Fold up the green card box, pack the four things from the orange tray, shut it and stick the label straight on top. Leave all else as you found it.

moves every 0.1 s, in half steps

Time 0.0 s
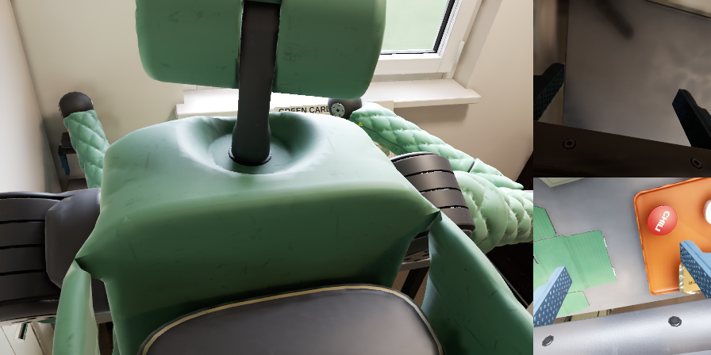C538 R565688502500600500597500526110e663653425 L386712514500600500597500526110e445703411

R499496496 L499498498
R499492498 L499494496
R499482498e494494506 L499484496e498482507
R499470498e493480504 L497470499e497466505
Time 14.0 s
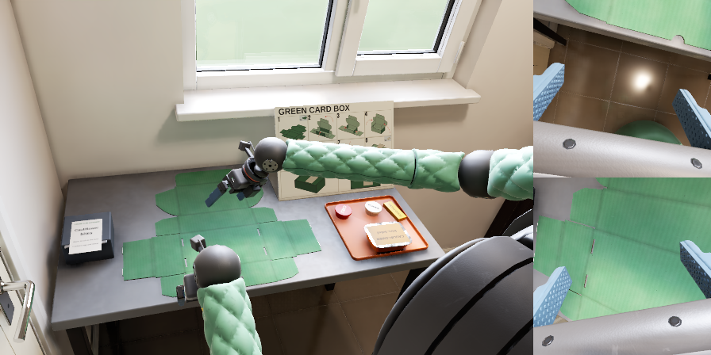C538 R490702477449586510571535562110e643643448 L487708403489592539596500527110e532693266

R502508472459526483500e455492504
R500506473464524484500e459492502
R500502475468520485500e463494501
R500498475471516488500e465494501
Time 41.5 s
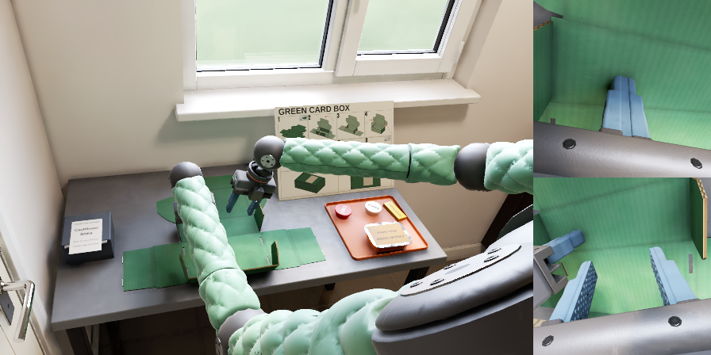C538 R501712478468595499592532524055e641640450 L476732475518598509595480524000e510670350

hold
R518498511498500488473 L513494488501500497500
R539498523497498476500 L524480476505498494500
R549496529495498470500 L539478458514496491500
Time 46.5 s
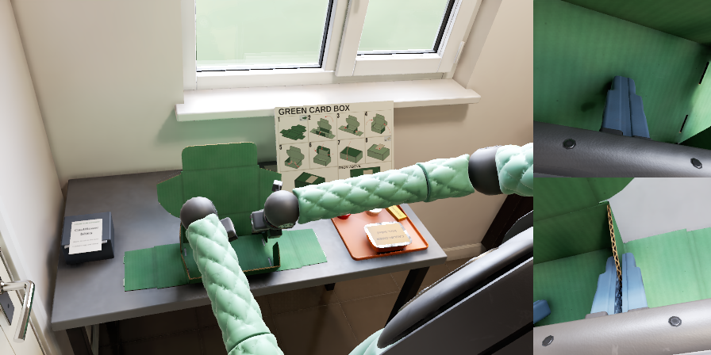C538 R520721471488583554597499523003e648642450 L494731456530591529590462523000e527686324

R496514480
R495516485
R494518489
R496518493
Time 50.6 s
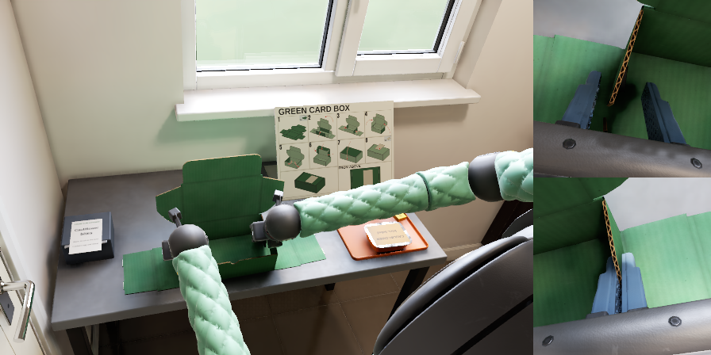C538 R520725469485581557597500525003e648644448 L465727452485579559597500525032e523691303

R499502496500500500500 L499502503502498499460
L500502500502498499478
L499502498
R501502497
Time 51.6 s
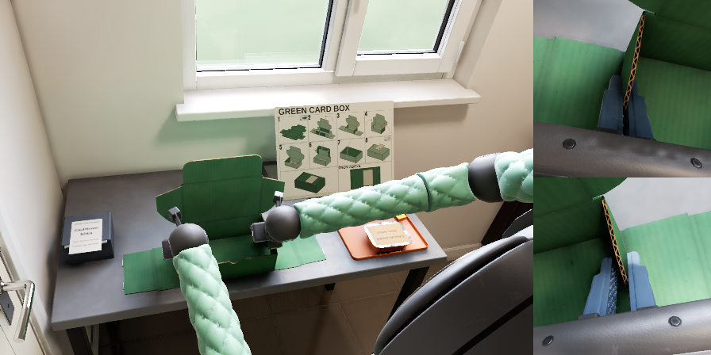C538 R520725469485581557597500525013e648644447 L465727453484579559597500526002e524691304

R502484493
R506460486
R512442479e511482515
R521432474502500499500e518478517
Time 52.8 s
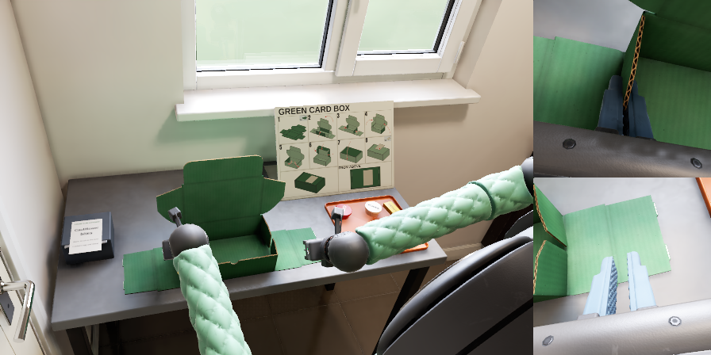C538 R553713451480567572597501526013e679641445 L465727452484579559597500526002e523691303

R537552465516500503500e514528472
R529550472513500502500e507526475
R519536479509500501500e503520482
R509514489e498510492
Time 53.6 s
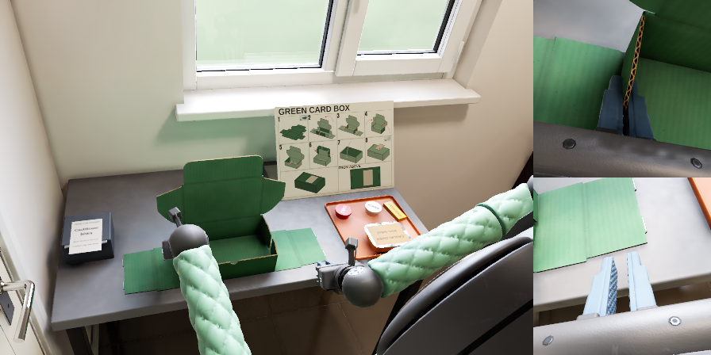C538 R560724445479559578597500526013e682646440 L465727452484579560597500525002e523691303

R495524506502502499540 L497502497505500484500
R493522517502502499540 L495502497506500479500
R491514530500502500540 L495502497506500479500
R489504539500500500534e490488514
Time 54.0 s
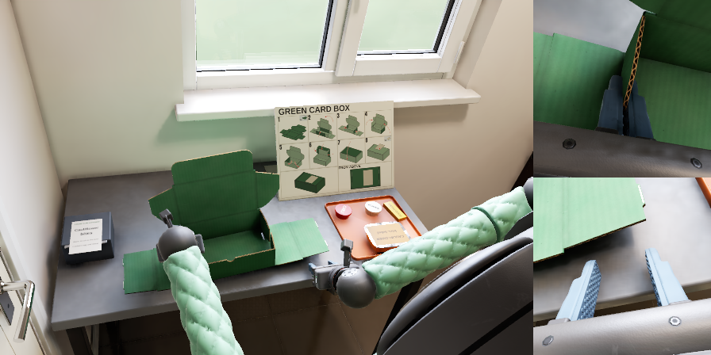C538 R559729449481559578597500524054e680648439 L465727452495578563596487525002e521690303

R490496541499500503500e491484518 L499502498501500496500
R491480526497500511500
R493468504496500520500
R487464493494500527500 L501504497499500503500
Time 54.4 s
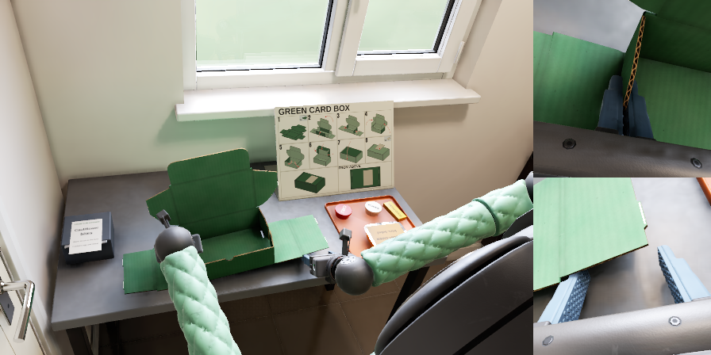C538 R557726455476559577597508524070e682645441 L464727452496578563596485525002e521690303

R478466490493500530500 L501504497498500507500
R474468491493498532500e515494500 L501504497497500511500
R470466493492498534500e513494500 L504502499498500513500
R468464493488498535500e515494500 L502502499497500516500
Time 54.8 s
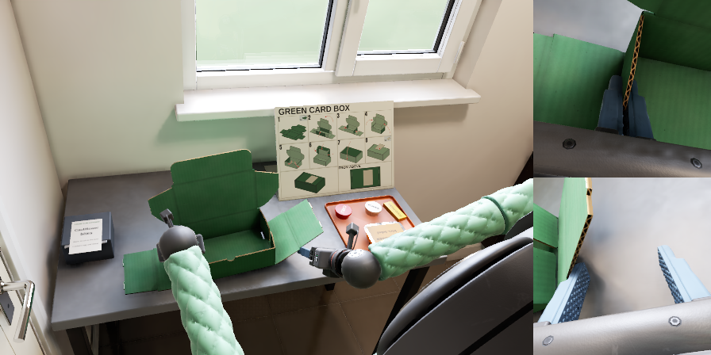C538 R552720453462556574592532523070e686644440 L465727452492578562596490525002e522690303

R466456492484498535500e516492499 L502502499497500518500
R461448496481494533500e513486507 L501502497496502514500
R457448497480490529500e508482512 L501504497499502509500
R451450497477488526500e503480516
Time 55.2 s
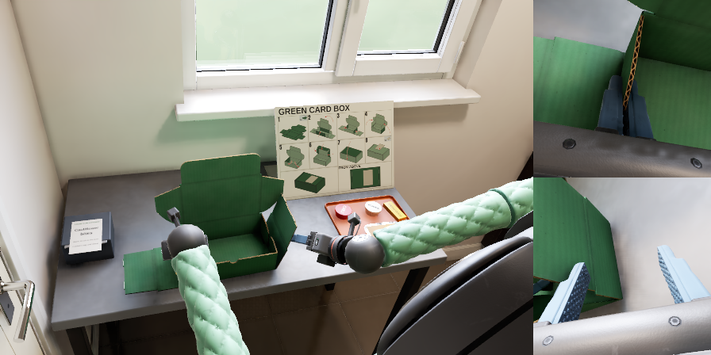C538 R544710453446555564581556520070e690641441 L465727453485579560597499525002e523691303

R446456500477486526500e497480516
R444474501476484524500e492488513
R447494498477484522500e487496511
R451508499482484516500e480502508
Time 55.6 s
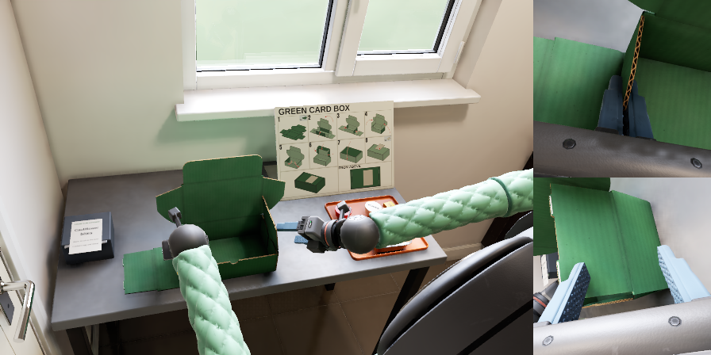C538 R532705453431554547567572516070e689639443 L465727453485579560597500525002e523691303

R454516500485486511500e471502509
R458522501485486507500e465496515
R464524499488486502500
R479516500
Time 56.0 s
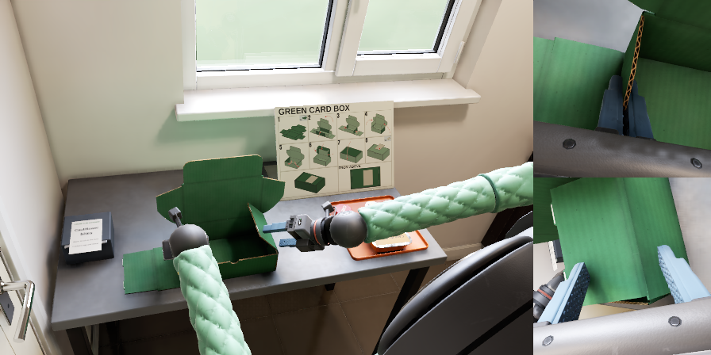C538 R523709453423554533561577515070e684638446 L465727453484578560597500526002e523691303

R493506498
R499502498499500498500
hold
hold
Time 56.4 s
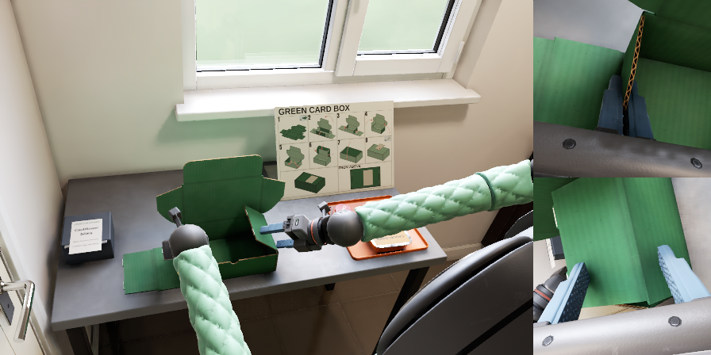C538 R522710453423555532561577515070e683638446 L465727453484579560597500525002e523691303

R494504502503498482480
R490508507504496467500
R485508511506494460500e420434565
R488510510506496460500e417438557
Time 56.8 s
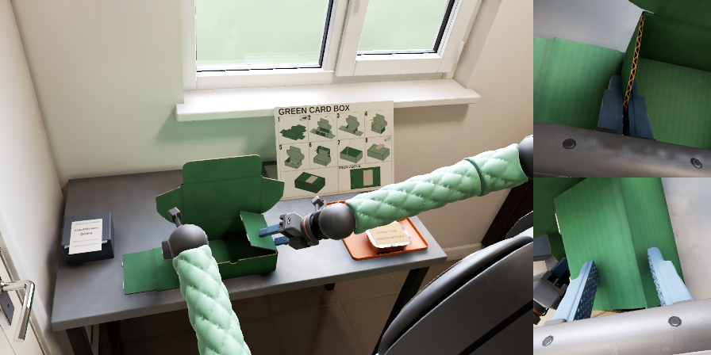C538 R521712455433567532574564519050e673629455 L465727452484579560597500526002e523691303

R487506511504496461500 L501502497
R488508510504494461500
R489510512507496462500
R490512514507498462500
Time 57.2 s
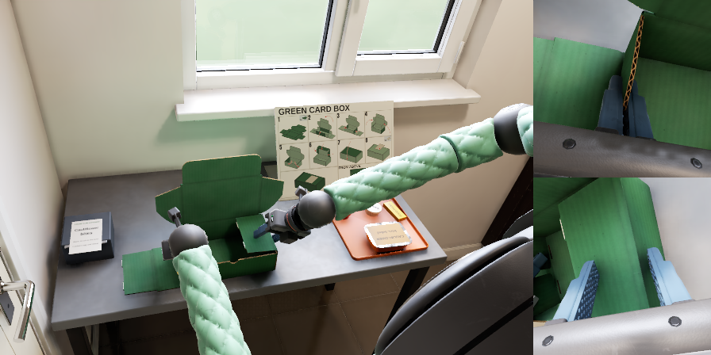C538 R519714457453582533588540524050e658619463 L465727452484579560596500526002e523691303

R489514512507498462500e411470517
R488518514509498463500e407476512
R491524518513500467500e415490502
R492534521516500472500e420506494
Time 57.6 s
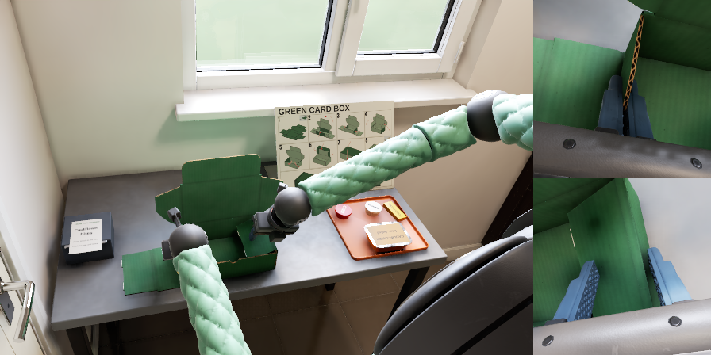C538 R517718461476589538595514526050e641614466 L465727452483579559596500527002e524691303

R492542528521502481500e433518486
R496546526521502487500e446526481
R498528515515500493500
hold
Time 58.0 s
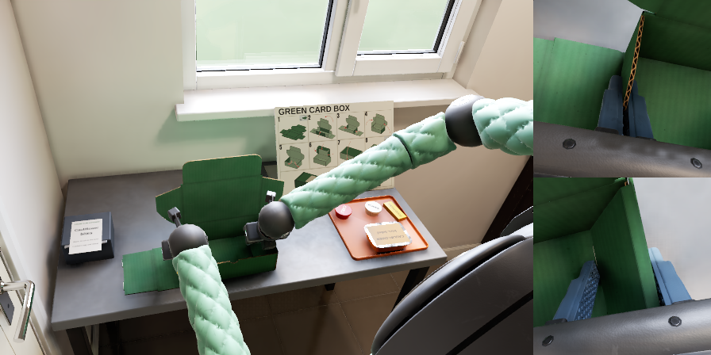C538 R516727466486586549596501527050e631617463 L465727452484579560597500526002e523691303

R502498499
hold
R502498499500500500460
R511500501500500500460
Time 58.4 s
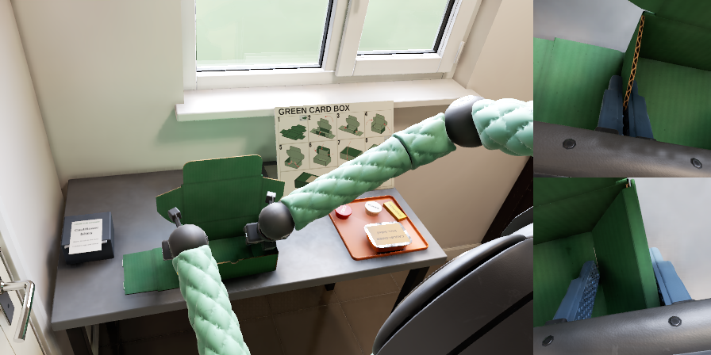C538 R516727466486585551596500527050e631618463 L465727452484579560597500525002e523691303

R520502504500502500460
R520500504500500500490
R515502502502500499490
R509500501502500499470
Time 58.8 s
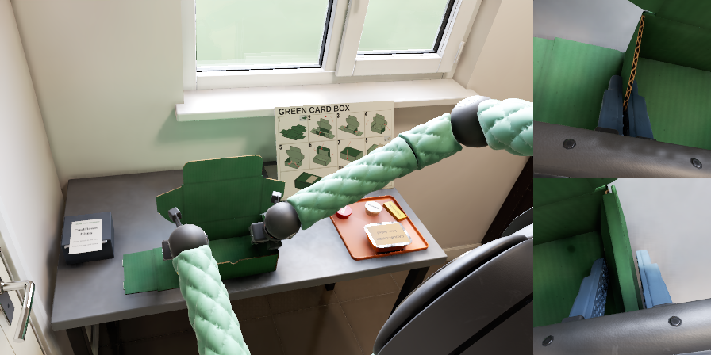C538 R519727467485585551596501527030e634618464 L465727452484579560597500525002e523691303

hold
R504500499
hold
hold
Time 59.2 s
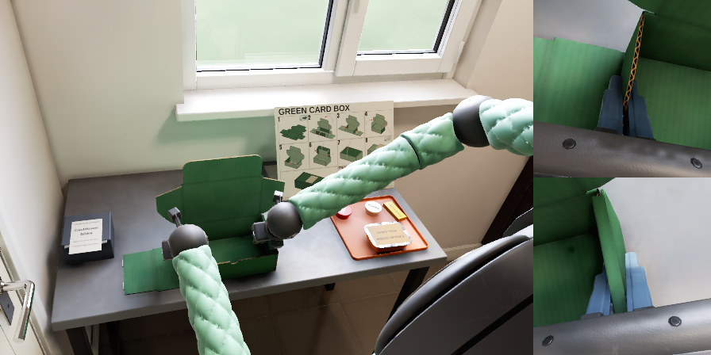C538 R521727467485585551596500527009e635617464 L465727452484579560597500525002e523691303

hold
R497506497500500500509
R497512497
R499518496
R499522496e485514492
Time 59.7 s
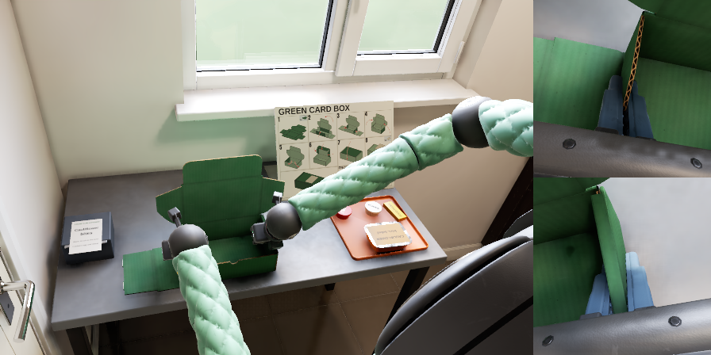C538 R521728467486585551596500527010e635618463 L465727452484579560597500525002e523690303

R499526496500502500509e483512493
R497530497
R497536499
R498540501507500502500
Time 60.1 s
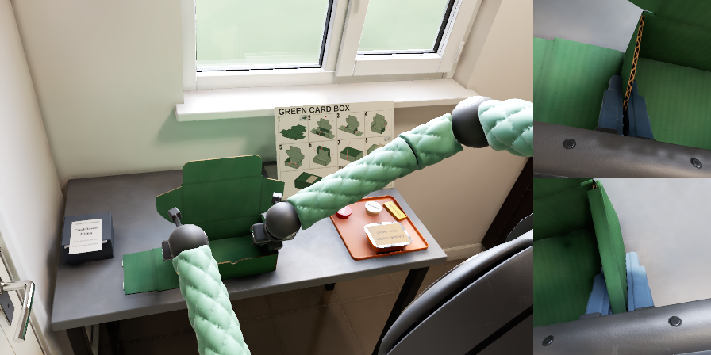C538 R521729467487587548596500527010e634618463 L465727452484579560597500525002e523690303

hold
hold
R497536503
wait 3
R497536503
hold
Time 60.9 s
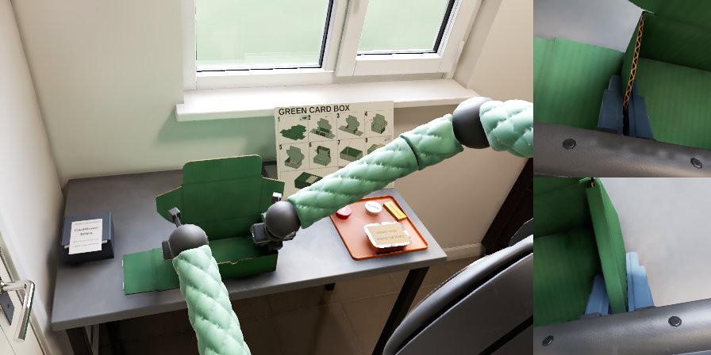C538 R521730467487588546596500527010e634618463 L465727452484579560597500526002e523690304

hold
R497528503 L502502499502500499511
R497520503 L501500497
R497512503 L501488491
R497504503 L503470482
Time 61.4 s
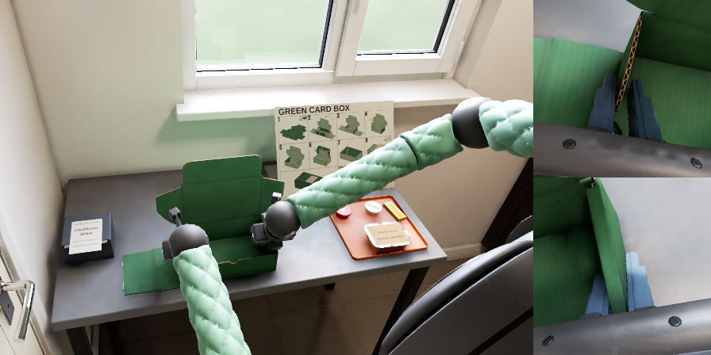C538 R521729467487588547596500527010e634618463 L465727452484579559597500526013e523691303

R497496503 L503452476
R498492501e491498499 L504440474
R499492498 L507440470
L502444468
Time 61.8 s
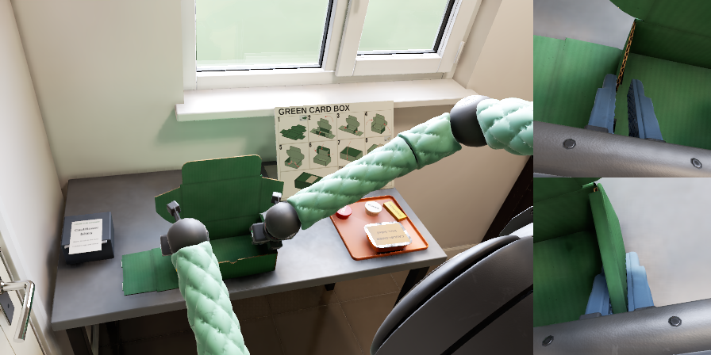C538 R520728467486585550596500527010e634617464 L466716447484578560597500526013e524692298

L480464456505500503500
L454484441509500503500e482500455
L435494428513500502500e477500440
L430494425516500503500
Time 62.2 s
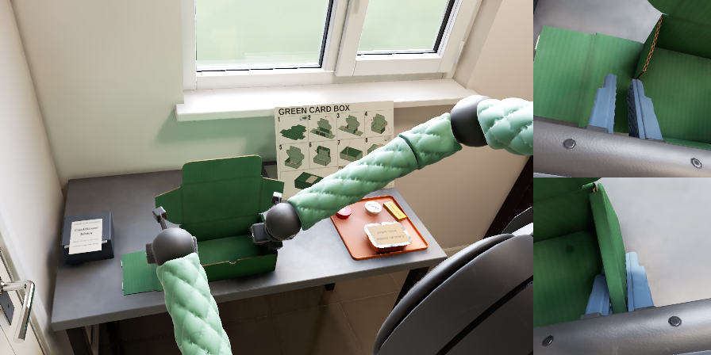C538 R520728467486585551596500527010e634617464 L458711435483574565597500526013e521692287

L432504425516500505500
L439514427516498505500
L457532438516498503500
L471548448516500503500
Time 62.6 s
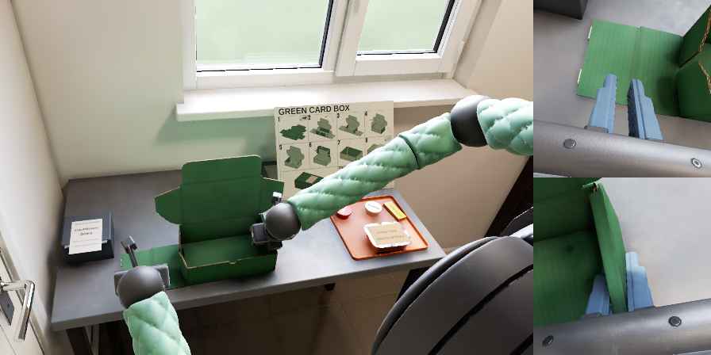C538 R520728467486585551596500527010e634617464 L446713422480567572596500526013e517691269

L483552459514500504500
L490546468512500505500e501496470
L494526481509500503500
L500506494
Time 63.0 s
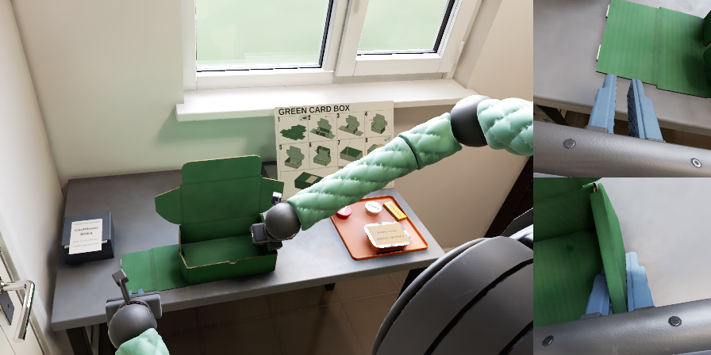C538 R520728467486585551596500527010e634617464 L442724413479558578597500526013e517690260

L502498499500500500500
hold
hold
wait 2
L502498499
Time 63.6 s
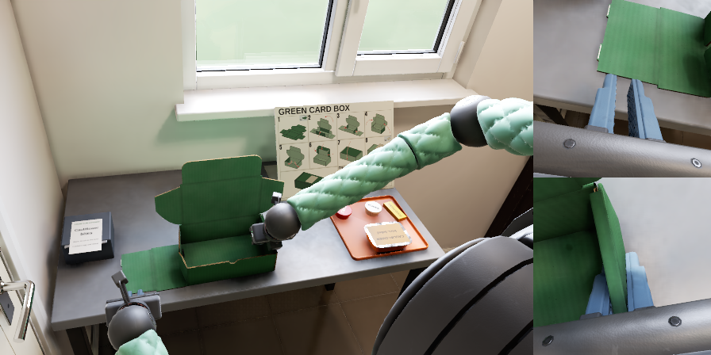C538 R520728467486585550596500527010e634617464 L442724413479558578597500526013e517690260

L504498501
hold
hold
hold
R504498499499500509490 L497512503500500500540
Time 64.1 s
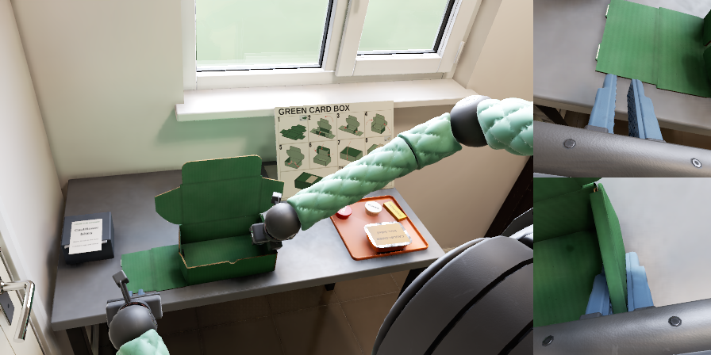C538 R520728467486585550596500527010e634617464 L442724413479558578597500526013e517690260

R504498501497500518500 L494524508500500500540
R507498502496500522500 L494522521500500500540
R504498501496500522500 L494514533500500500540
R504498501 L490504543500500500531
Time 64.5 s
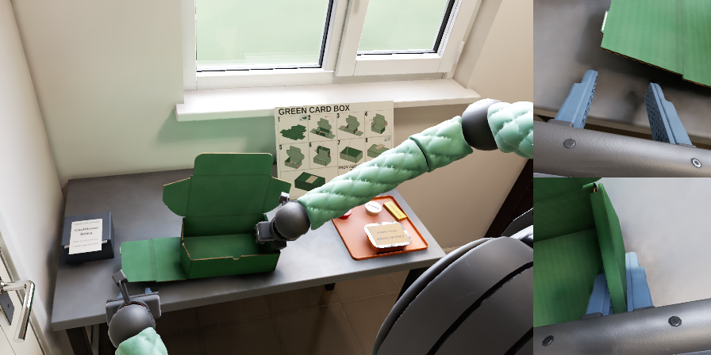C538 R521728467475584547596514526009e642619463 L441729418479558578597500526057e515690265

L490496543
L496482526503500491500
L505466509506500479500e485498519
R499498498504500499500 L515464500506500473500
